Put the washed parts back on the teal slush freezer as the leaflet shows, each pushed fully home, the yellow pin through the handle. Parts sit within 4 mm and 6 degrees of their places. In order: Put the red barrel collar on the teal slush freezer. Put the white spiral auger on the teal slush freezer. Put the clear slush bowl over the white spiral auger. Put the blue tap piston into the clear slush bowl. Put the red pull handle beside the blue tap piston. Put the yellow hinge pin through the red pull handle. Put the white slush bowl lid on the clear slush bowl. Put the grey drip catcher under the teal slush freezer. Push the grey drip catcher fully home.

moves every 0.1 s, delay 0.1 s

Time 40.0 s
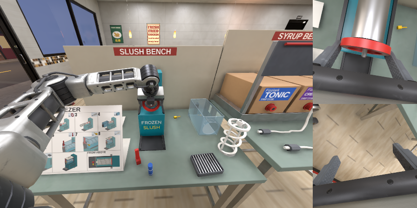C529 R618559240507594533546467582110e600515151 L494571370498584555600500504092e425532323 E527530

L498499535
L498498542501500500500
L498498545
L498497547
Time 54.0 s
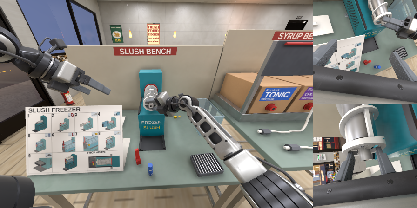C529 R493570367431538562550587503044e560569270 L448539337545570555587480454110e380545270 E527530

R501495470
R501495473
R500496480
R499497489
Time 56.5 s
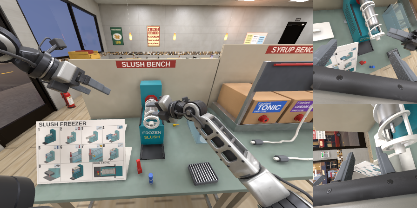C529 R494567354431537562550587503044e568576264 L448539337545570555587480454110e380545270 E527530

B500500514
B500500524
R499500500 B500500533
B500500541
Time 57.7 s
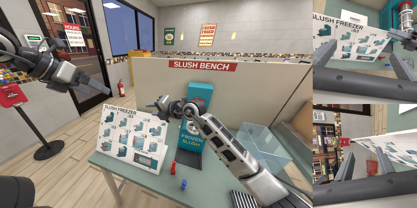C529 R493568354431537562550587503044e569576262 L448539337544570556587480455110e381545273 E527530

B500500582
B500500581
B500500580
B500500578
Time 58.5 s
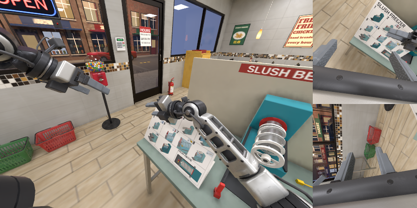C529 R493567354431538562550587503044e569576263 L448539337545570556587480455110e381545273 E527530

B500500551
L501500501 B500500544
R501500500 B500500536
B500500527
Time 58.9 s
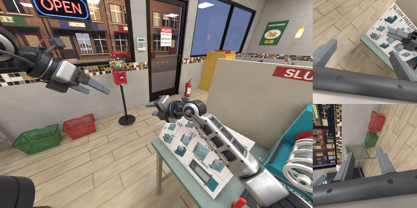C529 R493567354431538562550587503044e568576264 L448539337545570556587480455110e381545272 E527530

B500500517
R502500500 L501500500500501500500 B500500508
B503500496
B510500479
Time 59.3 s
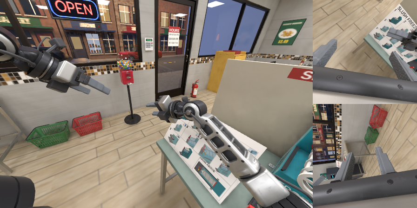C529 R494567354431537562550587503044e568576265 L448539337545570555587480454110e380545270 E527530

L502501501 B518499462
R502501502 L503501503 B525499448
B529499439
R501500500 B530499437
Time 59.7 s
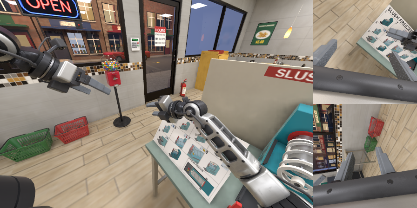C529 R494567354431537562550587503044e566576265 L448539337545570555587480454110e378545266 E527530

L501500500 B528498441
B523498452
B515499467
L498499498 B506500485
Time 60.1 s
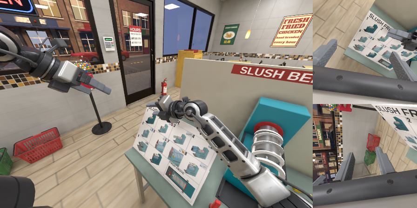C529 R494568353431537562549587503044e567576264 L449539337545570555587480454110e378544268 E527530

R497499499 L496499497
hold
R499500500
hold
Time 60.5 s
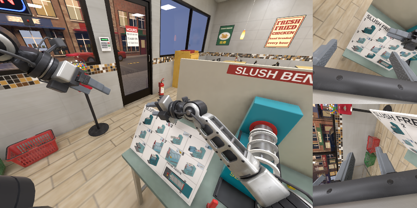C529 R494567354431537562550587503044e568576265 L448539337545570555587480454110e380545270 E527530

hold
hold
E498500
E486501
E460504
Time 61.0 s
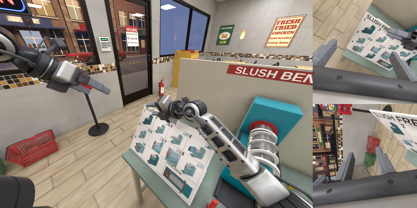C529 R493567354431537562550587503044e568576265 L448539337545570555587480454110e380545270 E527530

E427508
E395512
E370515
E356516
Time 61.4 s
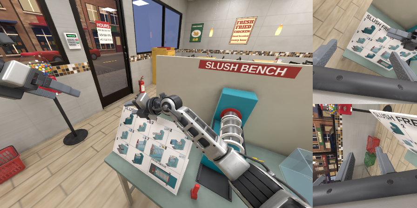C531 R462567348418537542547587515044e556575280 L422538321530570565595480478110e373544238 E513531

E354516
E364515
E386513
E418509
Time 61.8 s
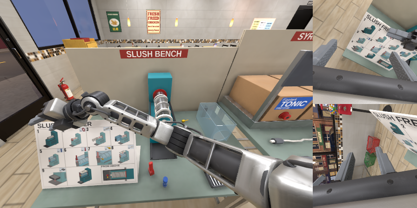C535 R399565304408537487530587540044e515574303 L382536258487570570591480537110e389542163 E478535

E453505
hold
hold
hold
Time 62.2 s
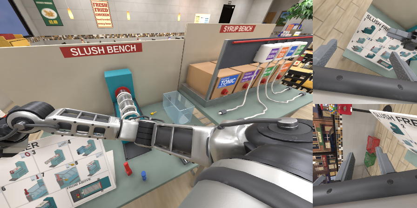C537 R381564273415537462518587546044e493573304 L378536224468570564577480561110e411542135 E461537

hold
hold
hold
R504492504500500498506
R511484510501501495513
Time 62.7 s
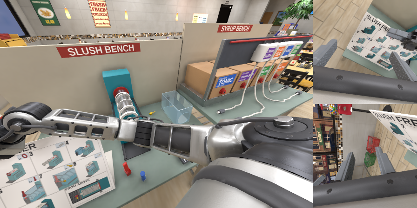C537 R381564272416538461518587546045e493573304 L378536224467570563577480561110e412542134 E461537

R524482522502501491500
R537485534502501488506
R544488541502502487500
R546493543502502487504
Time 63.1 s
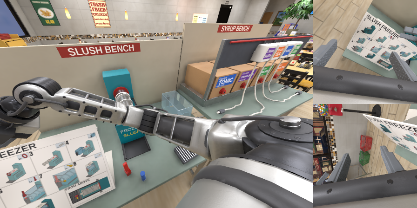C537 R393557283421550464530582548063e496568312 L378536224467570564577480561110e412542134 E461537

R547497543502502488500
R547499544502502488504
R547501544502501489500
R547502544502501489504
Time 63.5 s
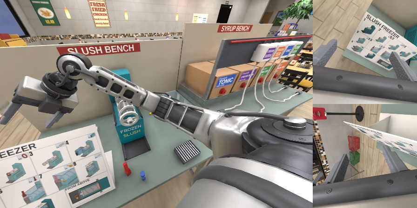C537 R413556301430564469546574549071e508563324 L378536224467570564577480561110e412542134 E461537

R548504544502502489500
R548504543502502489503e532495513
R547506543502502490500
R547507544502502490504
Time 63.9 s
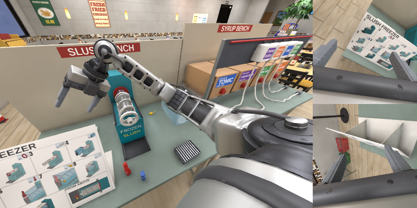C537 R434557320440575473558565550078e523560331 L378536224467570564577480561110e412542134 E461537

R548508545502502490500
R548508544503502490504
R547509543503503490500
R546509542503503490503e531485505
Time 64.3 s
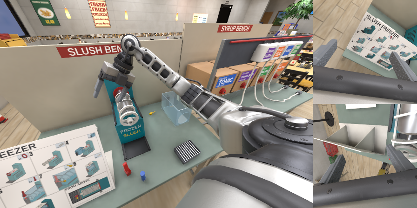C537 R454561339450584478568554550086e537557335 L378536224467570564577480561110e412542134 E461537

R547510543503503490500e529484504
R547511543503502490504e528484502
R546513543503503490500e523486501
R546514543503503490503e522484500
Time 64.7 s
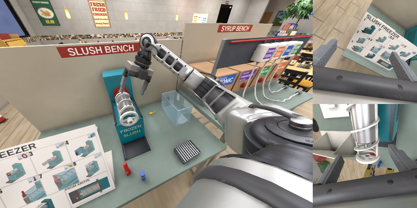C537 R475565357462591483577541549093e550551336 L378536224467570563577480561110e412542134 E461537

R546515543503503490500e518486499
R547516542504503490500
R546518541504503490500
R545520542504504490500
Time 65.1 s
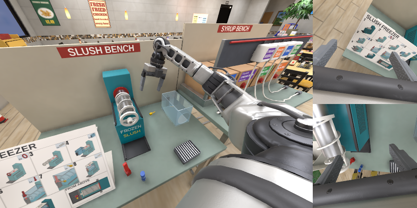C537 R495572375475596488584527547096e557546336 L378536224467570563577480561110e412542134 E461537

R544523541505504489500
R543527539505503489500
R539533537505503489500
R534537532505504489500
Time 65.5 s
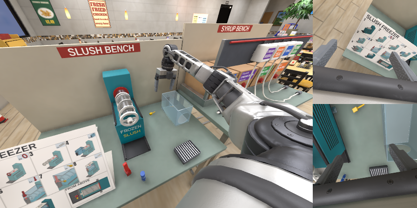C537 R514583393490599495590511543096e558544336 L378536224467570563577480561110e412542134 E461537

R522534521504503492500
R510526510503501496500
R502514504502500498500
R500505501
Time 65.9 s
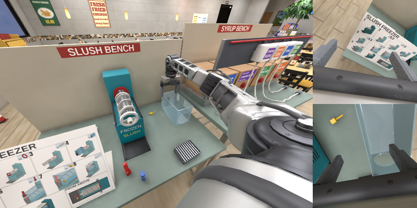C537 R523596400500600499591501541096e555546336 L378536224467570563577480561110e412542134 E461537

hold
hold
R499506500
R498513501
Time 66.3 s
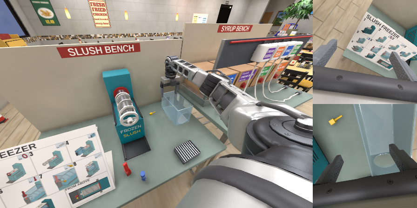C537 R523596400500600500591500540096e555547336 L378536224467570563577480561110e412542134 E461537

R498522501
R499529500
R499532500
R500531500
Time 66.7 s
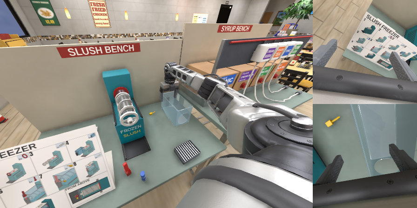C537 R522606401500600500591500540096e554550336 L378536224467570563577480561110e412542134 E461537

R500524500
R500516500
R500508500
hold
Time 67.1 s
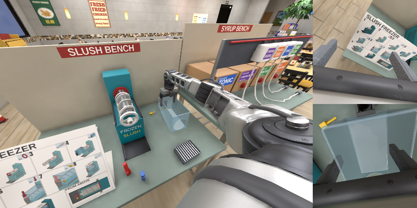C537 R522616401500600500591500541097e552554335 L378536224467570563577480561110e412542134 E461537

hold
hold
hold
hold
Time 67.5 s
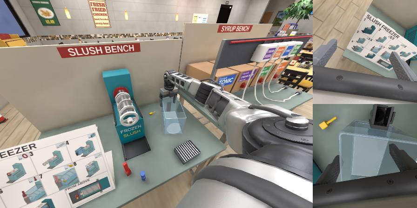C537 R522616401500600500591501541096e552554335 L378536224467570563577480561110e412542134 E461537

hold
R500494500
R500487500
R500476500
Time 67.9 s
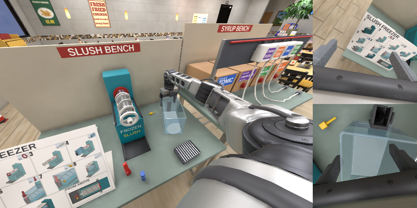C537 R522614401500600500591500540096e552554335 L378536224467570563577480561110e412542134 E461537

R500468500
R500463500
R498463498500501500500
R492464489500508500500
